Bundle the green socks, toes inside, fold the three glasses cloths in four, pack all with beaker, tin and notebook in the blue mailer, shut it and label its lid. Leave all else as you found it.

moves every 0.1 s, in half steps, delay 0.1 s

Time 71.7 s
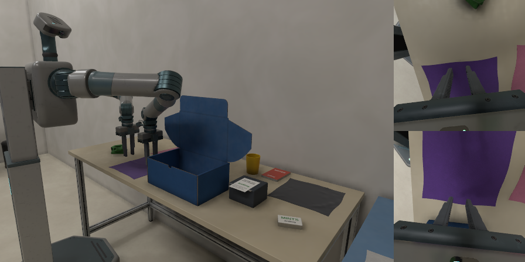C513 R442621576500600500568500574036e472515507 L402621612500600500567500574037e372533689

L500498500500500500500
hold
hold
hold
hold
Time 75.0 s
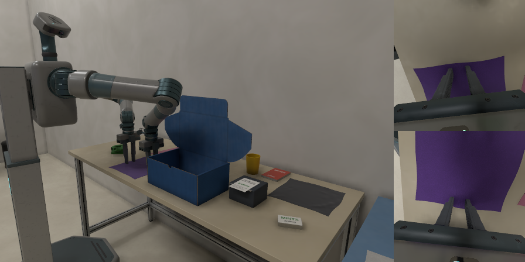C513 R442631576500600500567500574031e472521509 L403631611500600500567500574032e372539686

hold
hold
L498504502
R496502499500500500497 L498504502500500498497
L498502502
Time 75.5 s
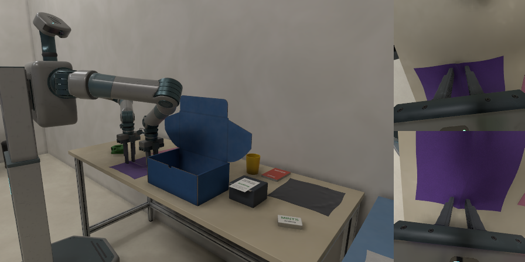C513 R442631576500600500567500574028e472521509 L403631611500600500567500574029e372539686

L498502502500500500500
R498504500 L498504502
R498502500500500500497 L498504502500500500497
L498504502500500500497
hold
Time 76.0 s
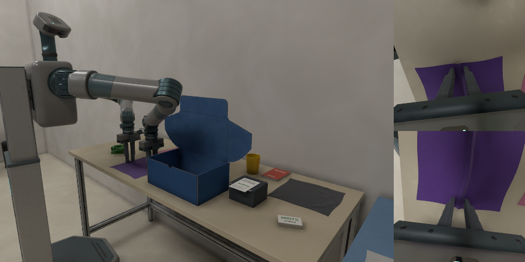C513 R442631576500600500567500574025e472521509 L404631611500600500567500574026e372539686

R498504500
R498504500500500500496 L496502499500500498496
hold
R498502500 L496504499
hold
R498502500500500500497 L498504502500500500497
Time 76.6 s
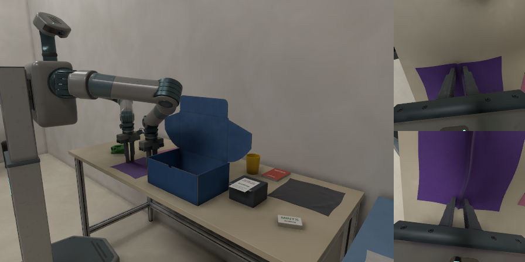C513 R442631576500600500567500574021e472521509 L403631611501600500567499574022e372539686

hold
L498504502
R498504500 L498502502
R498504500500500500496 L498502502500500500496
hold
R496502499 L498504502
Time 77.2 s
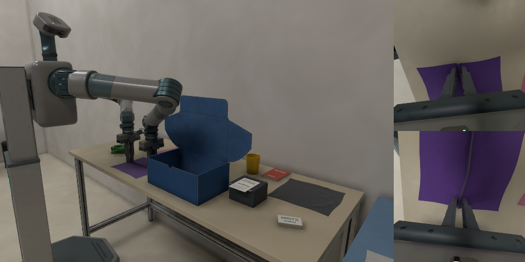C513 R442631576500600500567500574015e472521509 L403631611500600500567500574015e372539686

hold
R498504500500500500497 L498504502500500500497
hold
R498502500
L498502502
R498504500500500500497 L498502502500500500497
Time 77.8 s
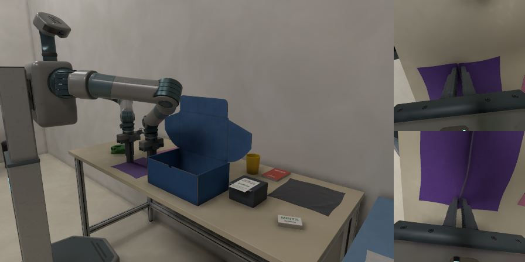C513 R442631576500600500567500574012e472521509 L403631611500600500567500574012e372539686

hold
L498504500
R498502500
R498502500500500500497 L498504502500500498497
hold
R498504500500500500506 L496504501500500500506
